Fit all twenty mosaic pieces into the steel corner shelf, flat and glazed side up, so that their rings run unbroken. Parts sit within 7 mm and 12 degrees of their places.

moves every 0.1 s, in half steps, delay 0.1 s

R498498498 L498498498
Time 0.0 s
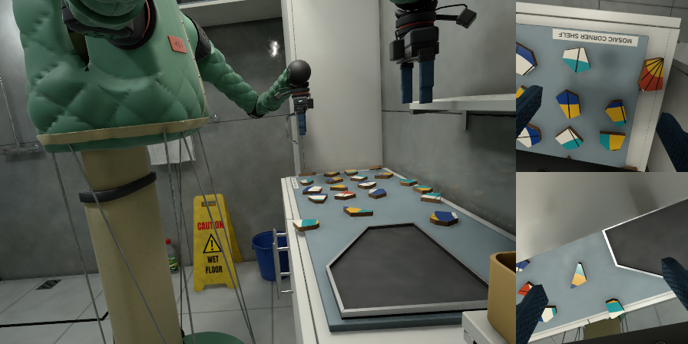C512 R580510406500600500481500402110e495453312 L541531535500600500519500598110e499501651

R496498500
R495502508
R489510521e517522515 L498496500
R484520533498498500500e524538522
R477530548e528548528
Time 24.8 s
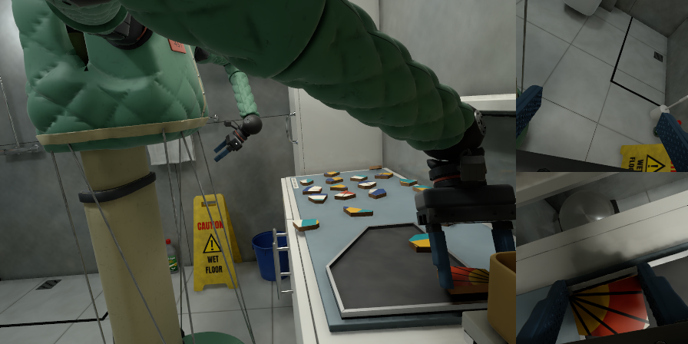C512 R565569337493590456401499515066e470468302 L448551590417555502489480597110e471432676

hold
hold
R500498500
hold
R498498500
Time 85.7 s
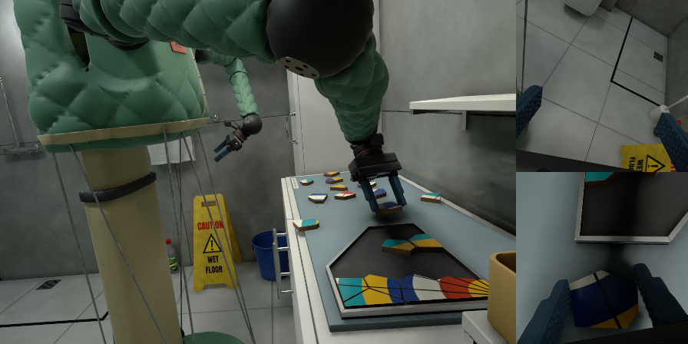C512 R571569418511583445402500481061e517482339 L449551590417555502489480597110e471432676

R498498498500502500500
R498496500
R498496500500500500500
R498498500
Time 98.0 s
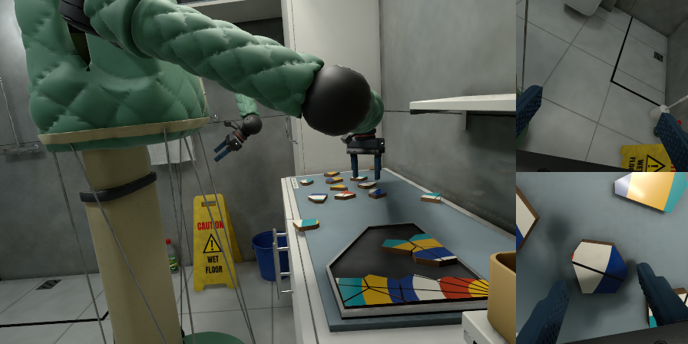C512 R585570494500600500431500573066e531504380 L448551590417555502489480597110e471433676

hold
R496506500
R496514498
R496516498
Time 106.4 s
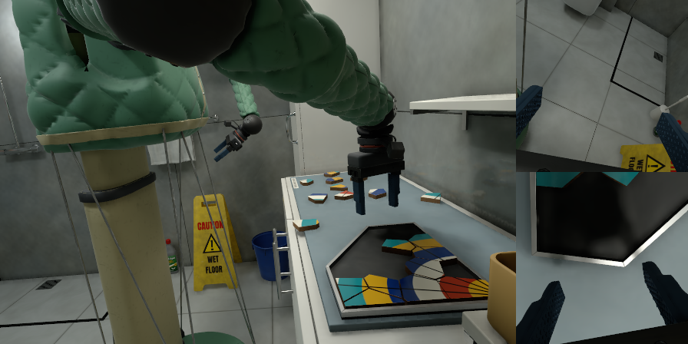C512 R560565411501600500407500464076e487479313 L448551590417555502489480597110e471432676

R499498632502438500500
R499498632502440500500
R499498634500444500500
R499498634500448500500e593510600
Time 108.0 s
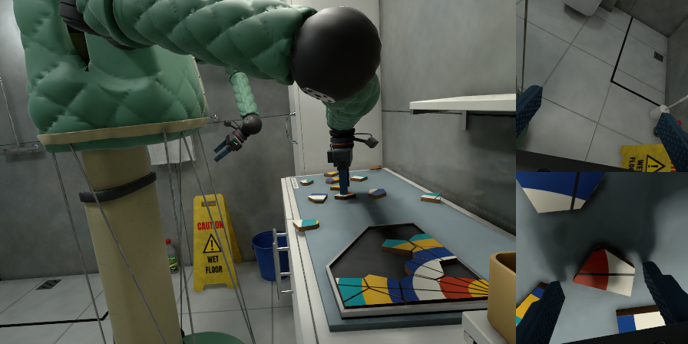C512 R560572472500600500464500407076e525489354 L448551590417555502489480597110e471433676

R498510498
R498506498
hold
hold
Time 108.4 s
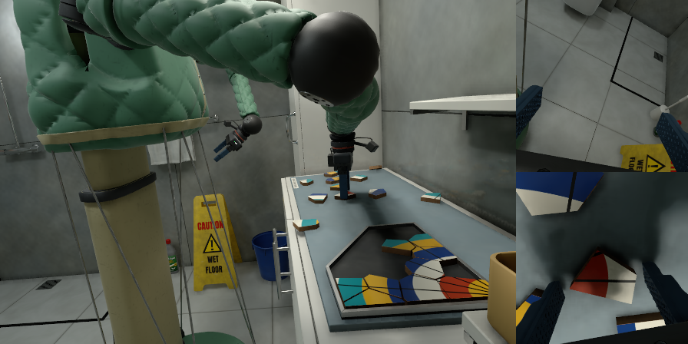C512 R560574471500600500464500407076e524490354 L448551590417555502489480597110e471433676

hold
R498498500502502500478
hold
R498498498500500498500
hold
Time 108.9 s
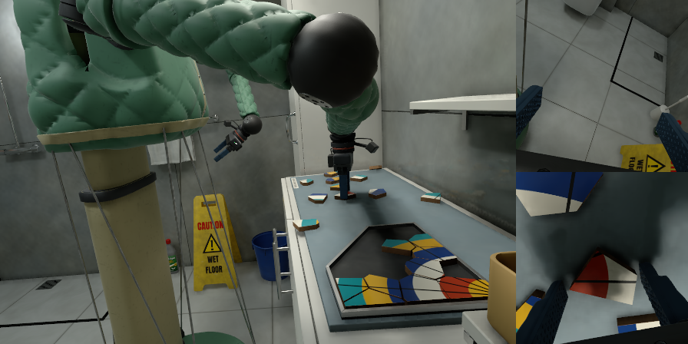C512 R560575471500600501464501407063e524491354 L448551590417555502489480597110e471433676

hold
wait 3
R498482498
R498464494500504500500
R500444470500518500500
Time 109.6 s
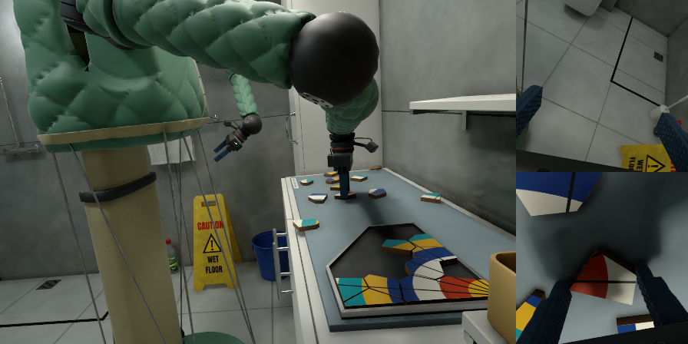C512 R560574471501600500464500407062e524490353 L448551590417555502489480597110e471433676

R502440440500534500500
R508454403502550500500
R508476377500562502500
R509492367500568502500
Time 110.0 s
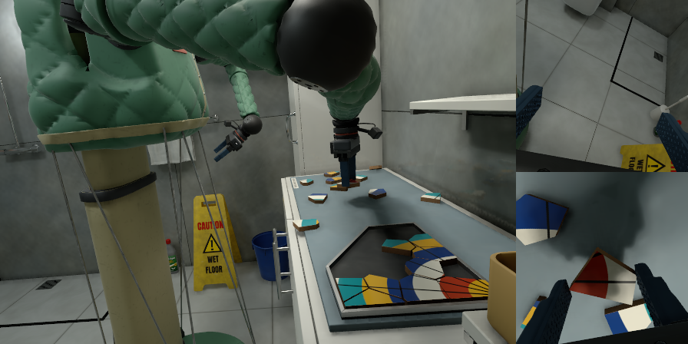C512 R562563460501600500443501418062e518485342 L448551590417555502489480597110e471433676

R511496365500574500500
R511498369500580500500
R509498371500582500500
R509498371498582500500e428490443
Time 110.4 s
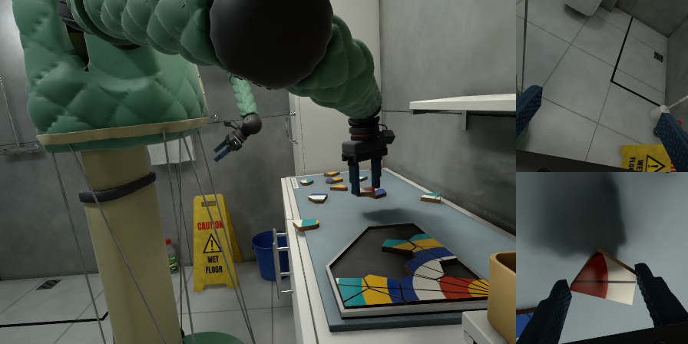C512 R564562432500600501409501459062e500484325 L448551590417555502489480597110e471432676

R510498375500580500500e435486450
R510498373500580500500
R509498371500580500500
R509498371498578500500
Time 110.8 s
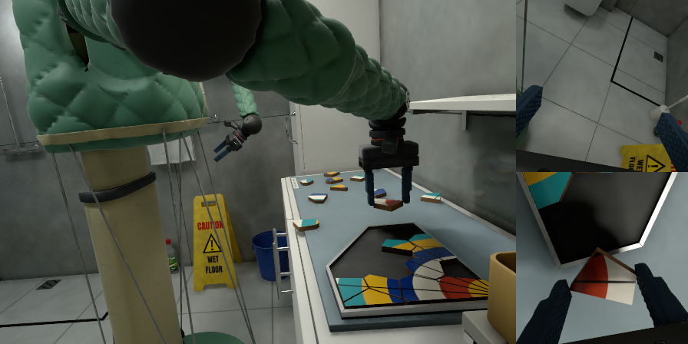C512 R567562404500600501402500519062e484481312 L448551590417555502489480597110e471432676

R509498365498580500500
R511498365500574498500
R511500371500566498500e454480475
R510508375500558500500
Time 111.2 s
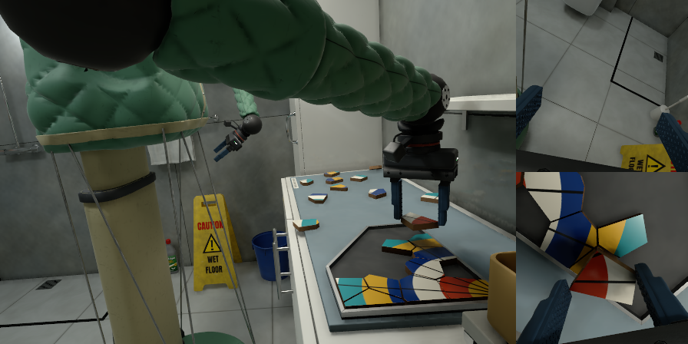C512 R569562377500600500427500569062e469479304 L448551590417555502489480597110e471432676

R507514393500546500500
R504528434498528500500
R500530472498512500500
R498520494
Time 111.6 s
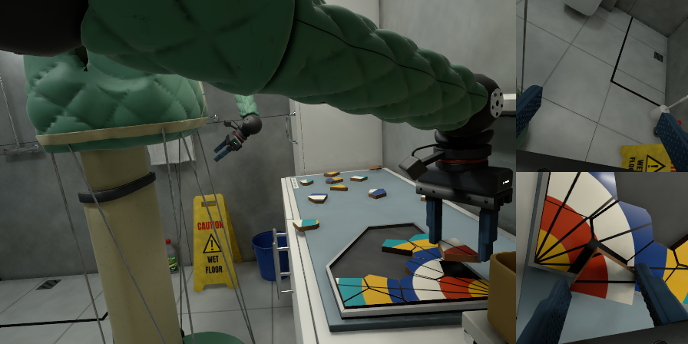C512 R571566355500600500455500589062e462476301 L448551590417555502489480597110e471432676

R498506500500502498500
hold
hold
R498502500500498500500
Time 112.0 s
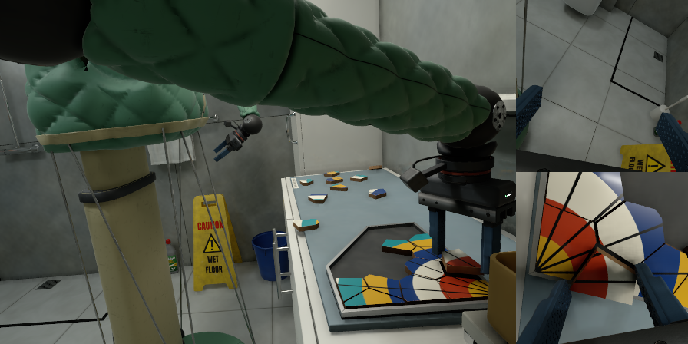C512 R571569354500600500457501590062e462477301 L448551590417555502489480597110e471432676

R498508500
R498512500500498502500
R498510498
R498506500
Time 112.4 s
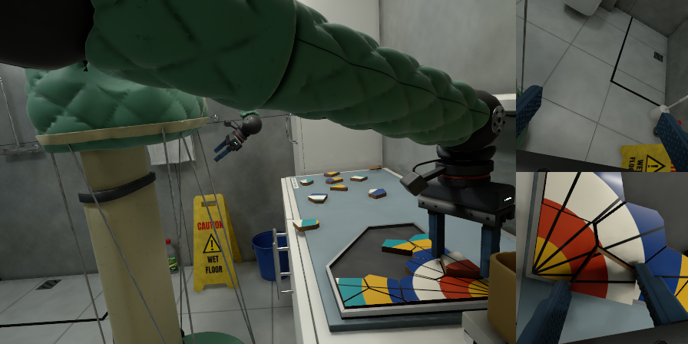C512 R571571354500600500456500590062e463478302 L448551590417555502489480597110e471432676

R498502500
R498500500
hold
hold
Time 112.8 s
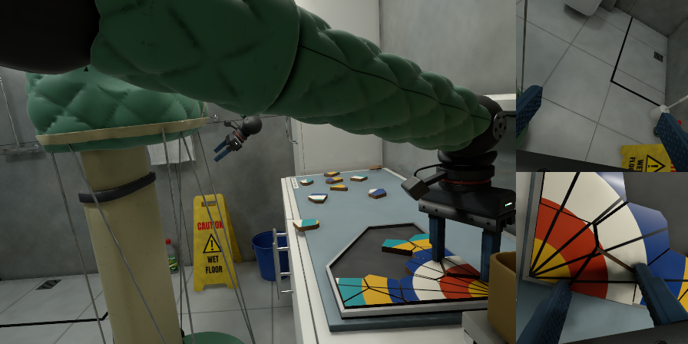C512 R571572354499600500456500590062e463479302 L448551590417555502489480597110e471432676

hold
R498498500500500500510
R498498500500500500505
hold
hold
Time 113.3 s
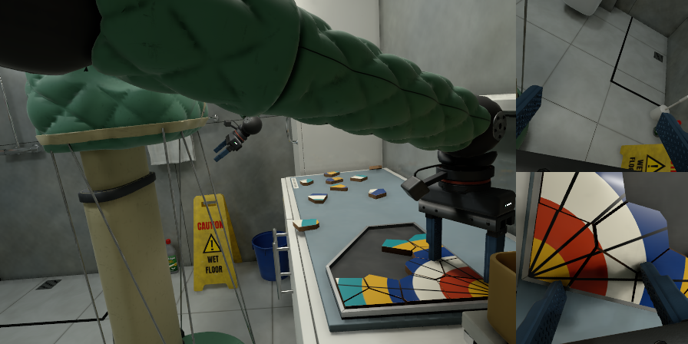C512 R571573354499600499456500590072e463479302 L448551590417555502489480597110e471432676

hold
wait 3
R498482500500500498503
R492466507500496498500
R470460536500484500500
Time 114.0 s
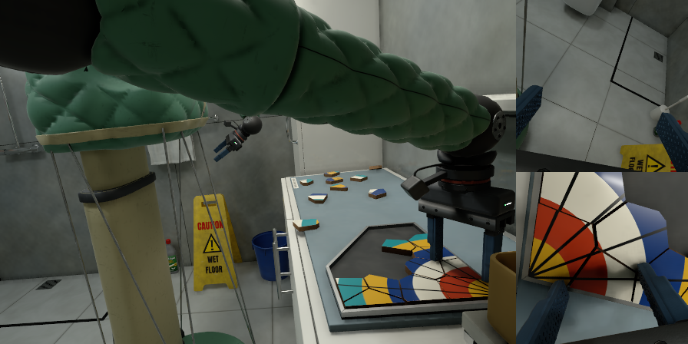C512 R571572355500600499456500590067e463479302 L448551590417555502489480597110e471432676

R447468570500468500500
R428480597500450500500
R421492610502440500500
R421498612502434502500e515506507
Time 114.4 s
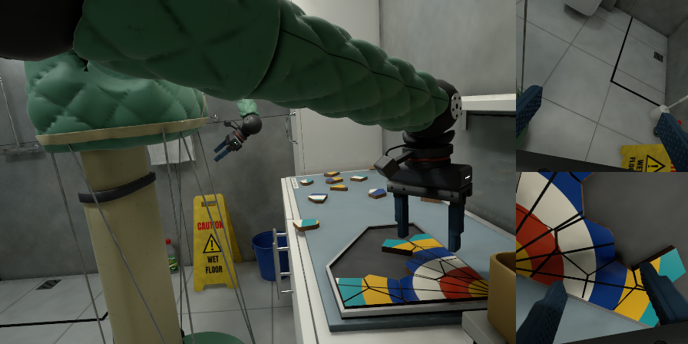C512 R562565368500600499437501578070e460477300 L448551590417555502489480597110e471432676

R421500610500430502500e521508509
R421498609502428500500e525512512
R419500610502428500500
R417498612502430500500
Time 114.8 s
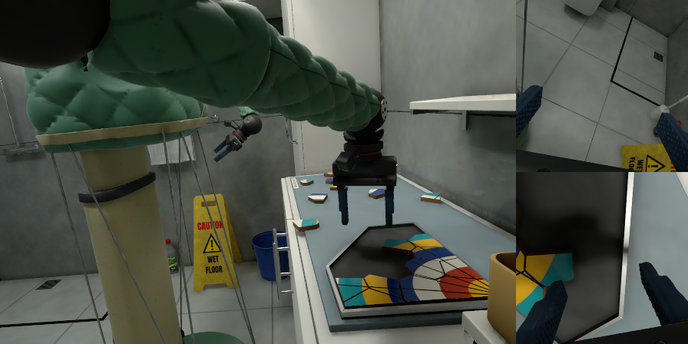C512 R545565392500600500407500537070e463478301 L448551590417555502489480597110e471433676

R419498610500436502500
R423504603500444502500
R432510593500454500500
R456520561502474500500e534526526
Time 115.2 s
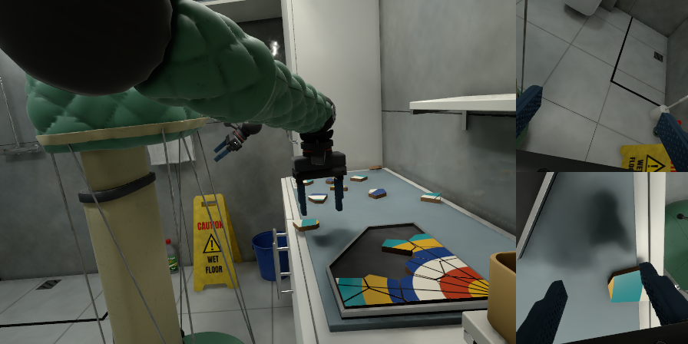C512 R528565415500600500401500489070e471484307 L448551590417555502489480597110e471432676

R476526530502488500500
R490518507
hold
hold
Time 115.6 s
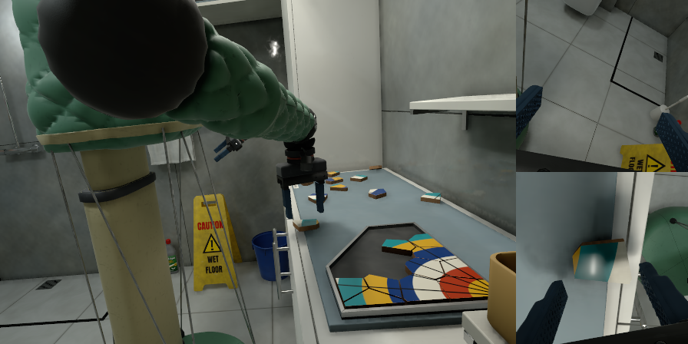C512 R522570424500600500403500477070e474488310 L448551590417555502489480597110e471433676

hold
R498506498
R498514498498502502500
R498518498
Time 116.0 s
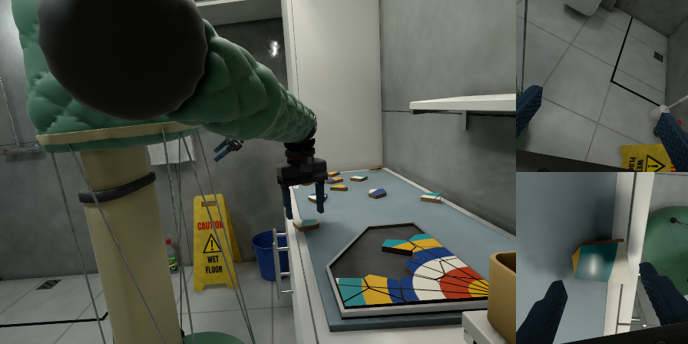C512 R522571424500600501403500477070e474489310 L448551590417555502489480597110e471432676

R498516498
R498510498
R498504498
hold
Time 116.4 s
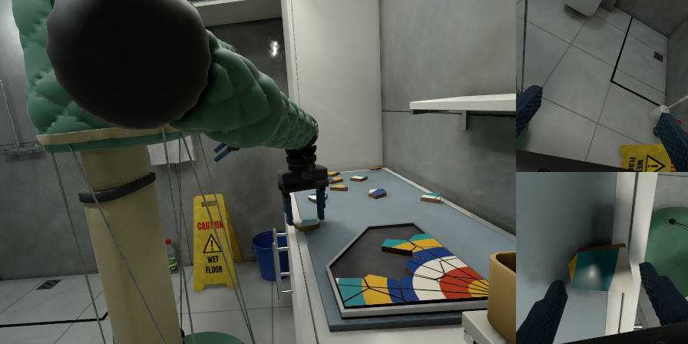C512 R522574424499600500403499478070e475490311 L448551590417555502489480597110e471433676

hold
R498498498
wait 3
R498498498500500498477
hold
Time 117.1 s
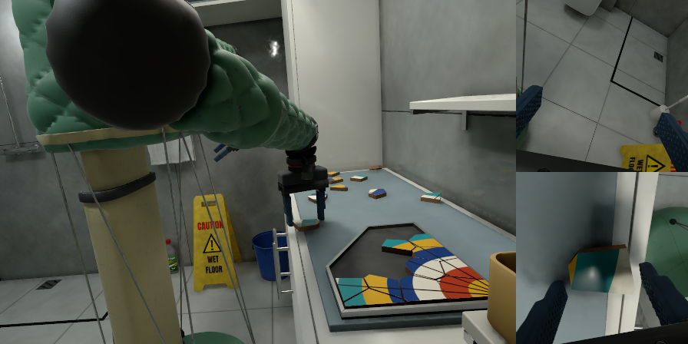C512 R522575424499600500403499478070e475491311 L448551590417555502489480597110e471433676

hold
hold
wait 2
R498484500
R498468496
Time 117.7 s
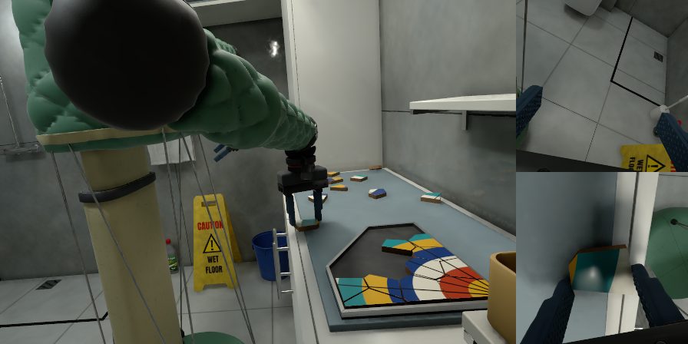C512 R522574424500600500403500478056e474491311 L448551590417555502489480597110e471433676

R502448474500504500500
R504438446500508502500
R510454411500514502500
R514476385500516500500
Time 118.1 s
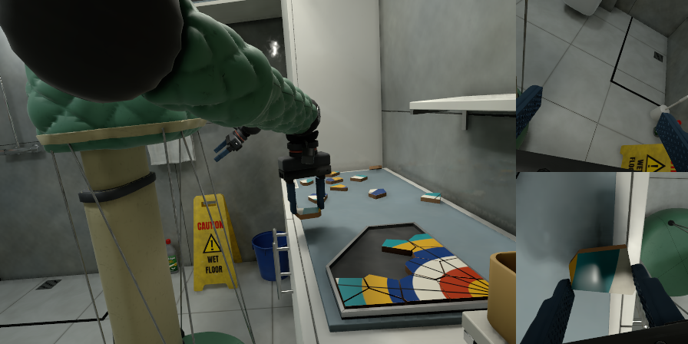C512 R523564416499600500402499481056e471485307 L448551590417555502489480597110e471432676

R517490371500520500500e419442453
R515496371500520500500e421444459
R517498369500520500500
R518500375500518498500
